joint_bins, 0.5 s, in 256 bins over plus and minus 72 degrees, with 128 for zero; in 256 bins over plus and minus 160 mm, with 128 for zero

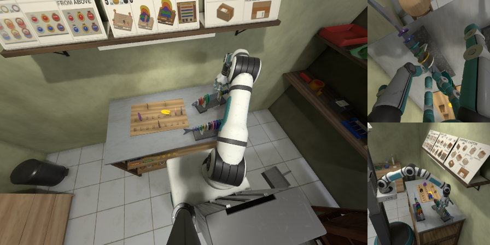R joints 27 56 66 2 61 -130, 663 -295 171, -2 4 -100, -21 98 5, 15, tips 0 -15 147, 102 -33 138, 9 12 147, -10 13 147, -104 -34 137. Torso joints 766. Base. Head -14 59. Camera 9 168 897, 50 -12 -86, -24 -97 0

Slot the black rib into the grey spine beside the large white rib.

118 112 154 128 118 140 21 128 128 128 133 126 124 127 127 128 128 128 128 124 127 124 128 128 128 128 128 128
